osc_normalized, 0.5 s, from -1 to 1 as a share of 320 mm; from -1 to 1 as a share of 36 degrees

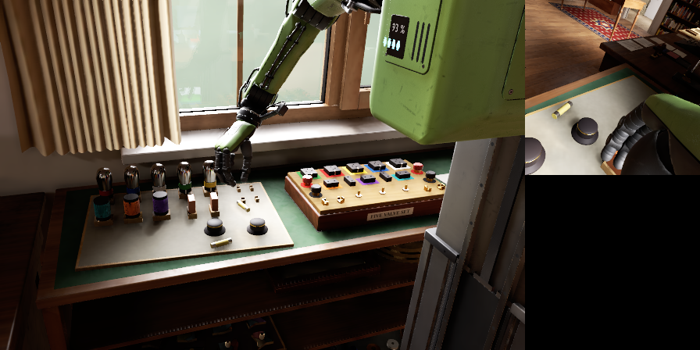R 144 -568 95, -5 19 -98, 94 35 2, 23, tips 15 28 124, 24 66 125, 7 66 125, -10 40 66. Base. Camera 404 380 569, -29 -86 -43, -95 31 3

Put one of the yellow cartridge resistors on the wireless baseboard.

[-0.058, -0.006, -0.088, -0.159, -0.226, 0.008, 0.52, 0.000, 0.000, 0.000, 0.000, 0.000, 0.000, 0.000, 0.000, 0.000, 0.000, 0.000, 0.000, 0.000, 0.000, 0.000]
